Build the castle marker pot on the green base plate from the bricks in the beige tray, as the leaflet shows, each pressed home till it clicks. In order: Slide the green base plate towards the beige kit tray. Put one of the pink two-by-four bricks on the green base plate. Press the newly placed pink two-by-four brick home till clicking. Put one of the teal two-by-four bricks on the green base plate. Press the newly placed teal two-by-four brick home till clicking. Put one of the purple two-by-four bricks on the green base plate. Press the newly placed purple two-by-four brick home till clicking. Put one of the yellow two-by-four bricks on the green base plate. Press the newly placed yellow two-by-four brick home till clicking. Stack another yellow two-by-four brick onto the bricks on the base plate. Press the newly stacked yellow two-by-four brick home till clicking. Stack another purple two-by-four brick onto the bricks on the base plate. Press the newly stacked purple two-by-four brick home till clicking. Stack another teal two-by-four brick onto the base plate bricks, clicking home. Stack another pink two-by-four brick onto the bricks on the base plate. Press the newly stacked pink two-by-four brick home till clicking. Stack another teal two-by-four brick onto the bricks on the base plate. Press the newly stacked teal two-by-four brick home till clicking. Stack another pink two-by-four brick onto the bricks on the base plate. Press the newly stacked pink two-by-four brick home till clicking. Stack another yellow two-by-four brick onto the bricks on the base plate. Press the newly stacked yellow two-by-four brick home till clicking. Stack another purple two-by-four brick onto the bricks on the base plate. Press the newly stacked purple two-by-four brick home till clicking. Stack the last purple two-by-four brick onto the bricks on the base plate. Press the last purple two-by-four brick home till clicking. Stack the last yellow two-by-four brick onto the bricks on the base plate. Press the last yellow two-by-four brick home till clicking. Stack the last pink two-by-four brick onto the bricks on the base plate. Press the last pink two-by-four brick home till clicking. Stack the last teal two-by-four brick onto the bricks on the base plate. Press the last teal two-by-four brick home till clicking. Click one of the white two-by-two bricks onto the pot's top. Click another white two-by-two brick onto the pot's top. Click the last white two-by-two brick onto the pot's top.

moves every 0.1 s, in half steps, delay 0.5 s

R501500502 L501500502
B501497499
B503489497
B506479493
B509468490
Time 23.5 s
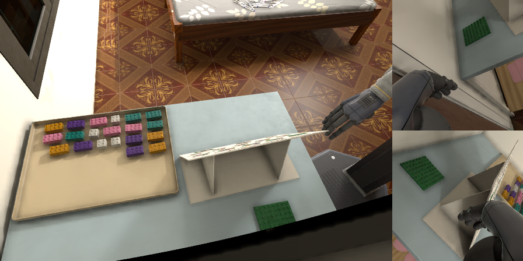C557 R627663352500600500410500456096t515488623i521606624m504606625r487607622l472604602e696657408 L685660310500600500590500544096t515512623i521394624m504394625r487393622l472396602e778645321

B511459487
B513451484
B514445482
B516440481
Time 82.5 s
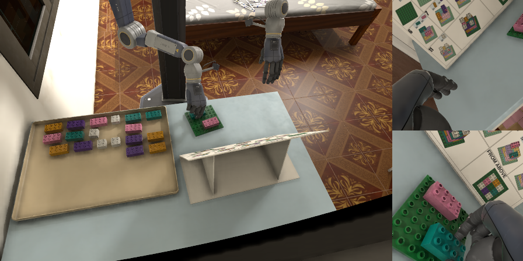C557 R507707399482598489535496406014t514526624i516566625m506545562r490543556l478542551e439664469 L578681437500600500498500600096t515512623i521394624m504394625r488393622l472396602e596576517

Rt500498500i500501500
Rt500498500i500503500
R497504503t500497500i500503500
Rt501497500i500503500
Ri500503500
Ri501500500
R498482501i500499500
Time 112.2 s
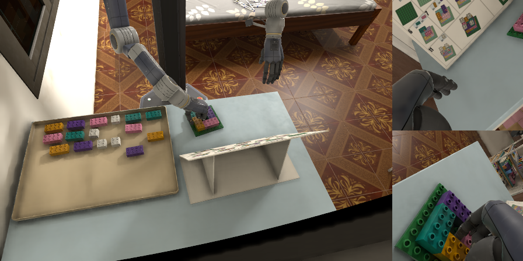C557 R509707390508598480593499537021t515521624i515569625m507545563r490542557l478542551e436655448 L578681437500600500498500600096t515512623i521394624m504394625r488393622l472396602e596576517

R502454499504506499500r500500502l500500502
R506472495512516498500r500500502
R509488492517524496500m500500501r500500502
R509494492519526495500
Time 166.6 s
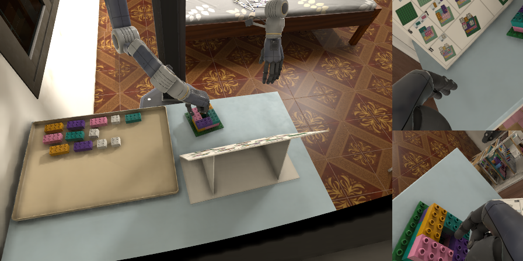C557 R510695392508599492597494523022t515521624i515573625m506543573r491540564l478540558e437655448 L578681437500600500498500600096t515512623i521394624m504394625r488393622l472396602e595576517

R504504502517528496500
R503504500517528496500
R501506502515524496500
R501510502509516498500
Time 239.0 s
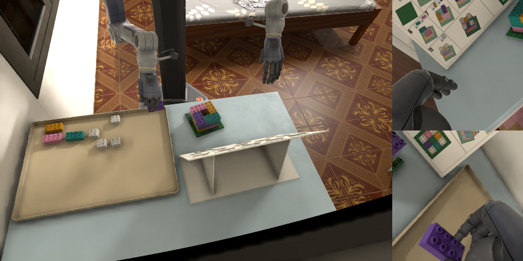C557 R467689395480598494531500405014t515526624i515566625m507545563r490543556l478542551e424669481 L578681437500600500498500600096t515512623i521394624m504394625r488393622l472396602e596576517

R595494517502494499500
R582496514499494498500
R563500513499496498500
R543504508499496498500
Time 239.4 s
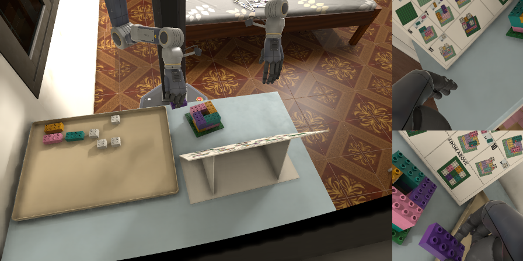C557 R490687398480598492535500406014t515526624i515566625m507545563r490543556l478542551e430666471 L578681437500600501498499600096t515512623i521394624m504394625r488393622l472396602e596576517

R525508505
R508510504
R498508501
R496504501
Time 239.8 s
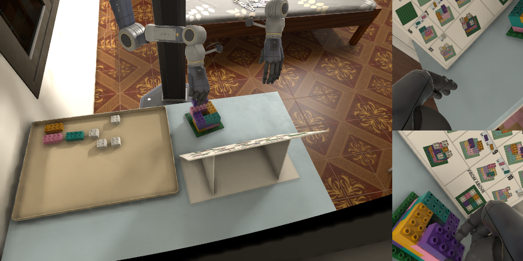C557 R510686401480598492539500408014t515526624i515566625m507545563r490543556l478542551e441661462 L578681437500600501498499600096t515512623i521394624m504394625r488393622l472396602e596576517

R497502503
R498502501
hold
hold
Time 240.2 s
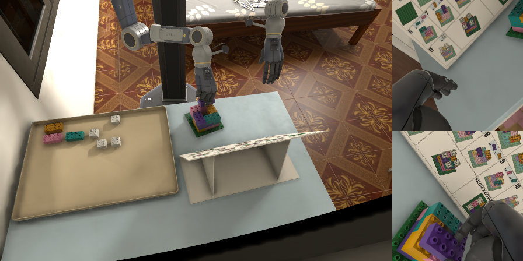C557 R515688401481598492540500408014t515526624i515566625m507545563r490543556l478542551e445660461 L578681437500600500498500600096t515512623i521394624m504394625r488393622l472396602e595576517

hold
R496504501502500499500
R494510502503500497500
R496512501
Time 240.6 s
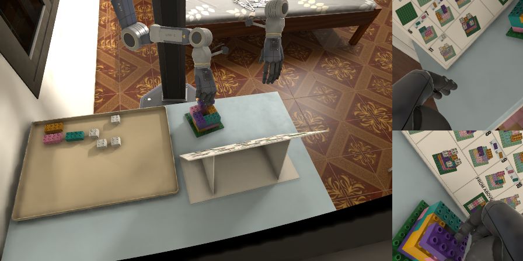C557 R514689401481598491540500408014t515526624i515566625m507545563r490543556l478542551e444660461 L578681437500600500498500600096t515512623i521394624m504394625r488393622l472396602e596576517

R498510501500500497500
R498512501
R497516503
R497524503
R497530503
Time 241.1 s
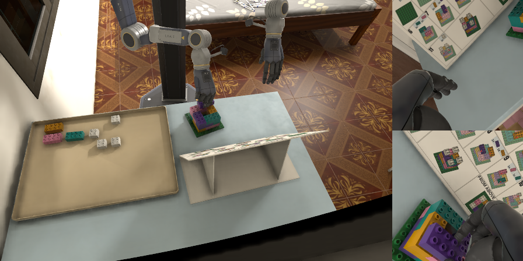C557 R514690401482598493540501408014t515526624i515566625m507545563r490543556l478542551e444660461 L578681437500600500498500600096t515512623i521394624m504394625r488393622l472396602e596576517

R497528503
R497526503
R497520503
R497514503
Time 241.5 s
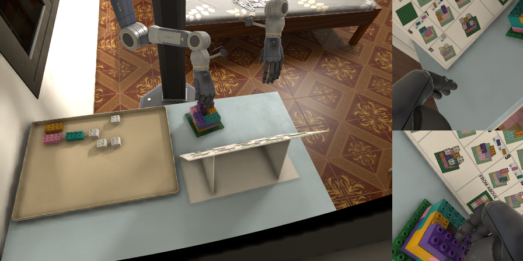C557 R514692401483598492540499408014t514526624i515566625m507545563r490543556l478542551e443661462 L578681437500600500498500600096t515512623i521394624m504394625r488393622l472396602e596576517

R497510503
R497506503
R497506503
hold
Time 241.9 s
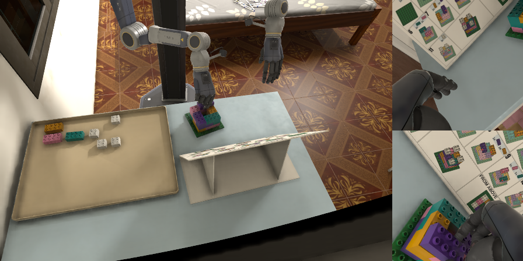C557 R514692401484598492540499408014t514526624i515566625m507545563r490543556l478542551e443661462 L578681437500600500498500600096t515512623i521394624m504394625r488393622l472396602e596576517

hold
Rt502517495i503483495
Rt499500500i500499500
Rt500498500i500501500
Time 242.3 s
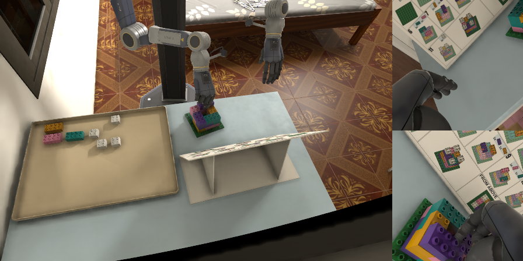C557 R514692401483598492540500408015t514526624i515566625m507545563r490543556l478542551e443661462 L578681437500600500498500600096t515512623i521394624m504394625r488393622l472396602e596576517

Rt500498500i500503500
Rt500497500i500503500
Rt500495500i500505500m500499503r500499502l500499501
Rt501497500m500499507r500496504l501498505
Rt501499500m500498507r500499505l500499504
R498484501m500499507r500499503l501498504
R498460501m499500505r500501504l501499504
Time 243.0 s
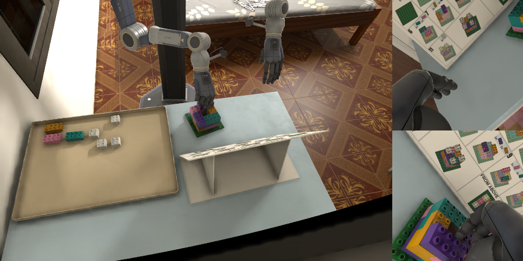C557 R514693401483598493540500408018t514523624i515568625m507545563r490543556l478542551e443661462 L578681437500600501498499600096t515512623i521394624m504394625r488393622l472396602e596576517

R502452499501500492500l501499504
R506468492502498477500r500501503l500501503
R508488488503498466500i500499500r500500502l500500502
R508496488503498463500m500500501l500500501
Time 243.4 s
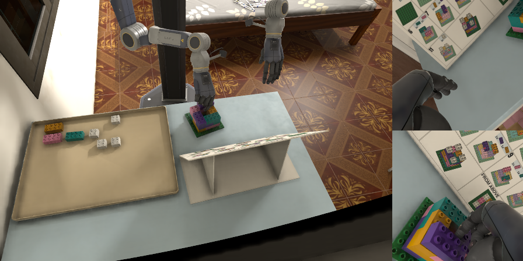C557 R514693401483598493540500408024t515520624i515573625m507543569r490540559l478540554e443661462 L578681437500600500498500600096t515512623i521394624m504394625r488393622l472396602e595576517

R508502488503498463500r500499501
R510506487503498463500r500499501
R507508489501498470500
R502512496r500499501
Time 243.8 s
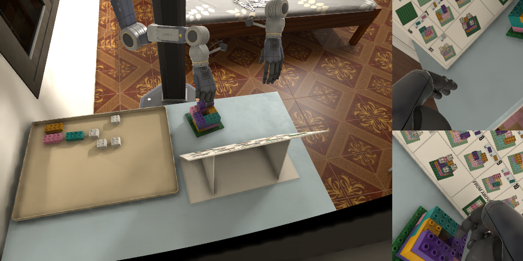C557 R515685400490599493541498409023t515520624i515574625m506543573r490541563l479539558e443661462 L578681437500600500498500600096t515512623i521394624m504394625r488393622l472396602e596576517

R498518501
R498522501502500499500
R497530503
R497542503
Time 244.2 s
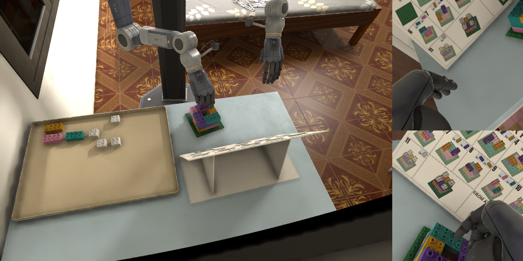C557 R519686397518598496540489409023t515520624i515573625m506543574r490541565l479539559e437664466 L578681437500600500498500600096t515512623i521394624m504394625r488393622l472396602e596576517

R497544503500500503500t500500501
hold
R498536501t500499502
R497524500
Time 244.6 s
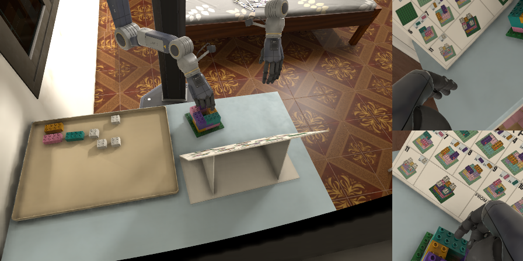C557 R519688396525597496540486409023t514520624i515573625m506543574r490540566l479539559e435664467 L578681437500600500498500600096t515512623i521394624m504394625r488393622l472396602e596575517

R497512500t500498502
R498504501
R498492501t499497501
R497476503
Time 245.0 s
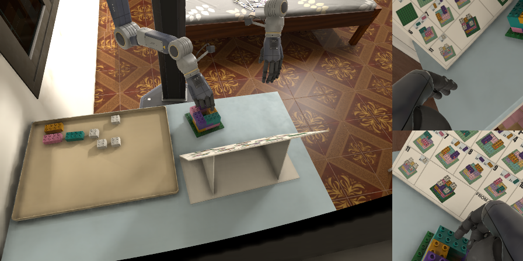C557 R519689397525597496540486409021t515522623i515573625m506543574r490540566l479539559e435664467 L578680438500600500498500600096t515512623i521394624m504394625r488393622l472396602e596576517

R488464510498504507500t500499500
R472462523498512520500t500501499
R462468532499518530500
R457476533500520534500
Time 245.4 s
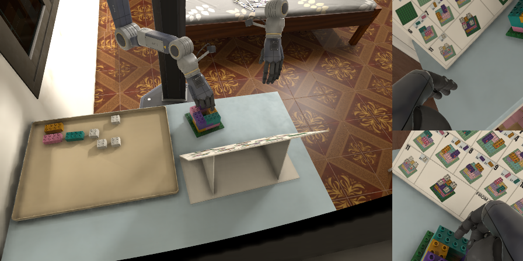C557 R519688396524597497540487409022t515522625i515573625m506543574r490540566l479539559e436664467 L578681437500600500498500600096t515512623i521394624m504394625r488393622l472396602e596576517

R467484525500516528500
R483492514
R494498505
hold
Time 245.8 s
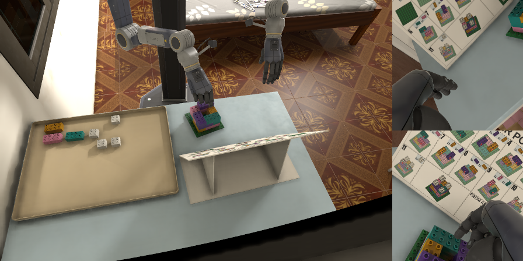C557 R517682398517598495537489408023t515520625i515573625m506543574r490540566l479539559e437664466 L578681437500600500498500600096t515512623i521394624m504394625r488393622l472396602e596575517

hold
R483500498500500503500
R465500495
R444500492500502503500
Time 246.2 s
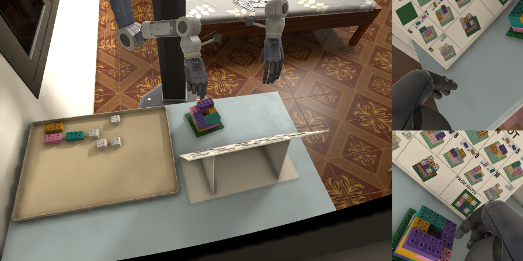C557 R510679403499600495528495404022t515521624i515573625m506543574r490540566l479539559e440663465 L578681437500600500498500600096t515512623i521394624m504394625r488393622l472396602e596575517

R427500488500502503500
R410502486501500504500
R401504484501500504500
R397506482500502503500
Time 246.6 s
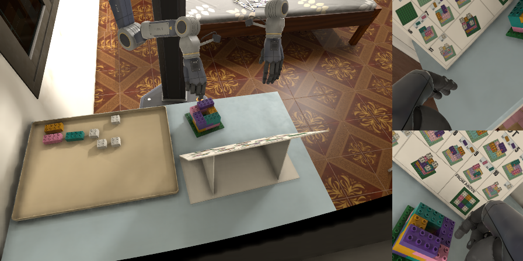C557 R507679403497600495528496404022t515521624i515573625m506543574r490540566l479539559e439663465 L578681437500600500498500600096t515512623i521394624m504394625r488393622l472396602e596576517

R397508482500502503500
R395510484498502504500
R395512484499502506500
R397514482
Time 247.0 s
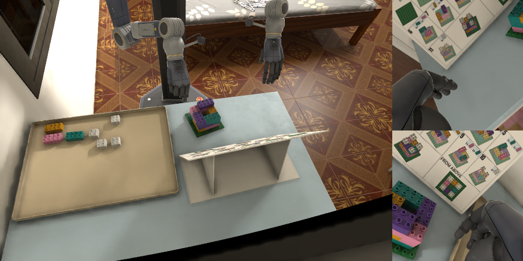C557 R490679400495600495528497404022t515521624i515573625m506543574r490540566l479539559e432666470 L578681437500600500498500600096t515512623i521394624m504394625r488393622l472396602e596576517

R397514482500502503500
R398512484500502503500
R398512484500500503500
R395514484501500504500
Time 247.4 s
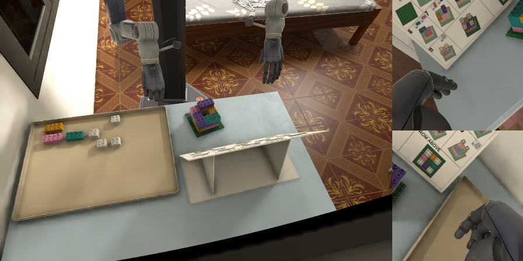C557 R467681396492600495527497404022t515521624i515573625m506543574r490540566l479539559e425668479 L578681437500600500498500600096t515512623i521394624m504394625r488393622l472396602e596576517

R395514484499502506500
R397512482
R397512482500502503500
R397512482500502503500
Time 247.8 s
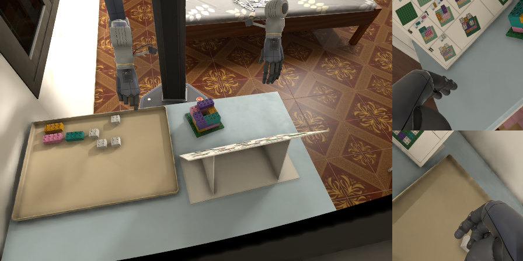C557 R445684393490599495526498403022t515521624i515573625m506543574r490540566l479539559e422669485 L578681437500600500498500600096t515512623i521394624m504394625r488393622l472396602e596575517

R398514484498502504500
R397514482498502504500
R398514484
R398512484500500503500
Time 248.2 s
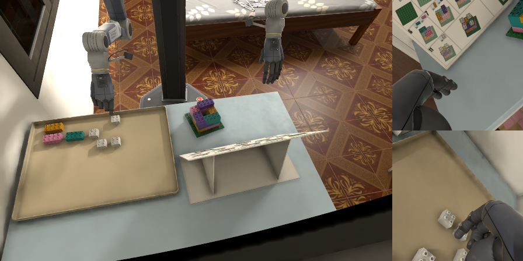C557 R422687389487599495525499403022t515521624i515573625m506543574r490540566l479539559e422669486 L578681437500600500498500600096t515512623i521394624m504394625r488393622l472396602e596575517

R398512484499502506500
R398514484
R401516484500502503500
R410516486498502504500
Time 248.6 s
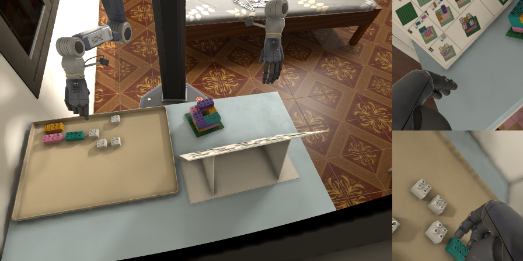C557 R400691385485599495524499403022t515521624i515573625m506543574r490540566l479539559e421669481 L578681437500600500498500600096t515512623i521394624m504394625r488393622l472396602e596575517

R426516489499500506500
R450518493
R468518496500502503500
R486514499
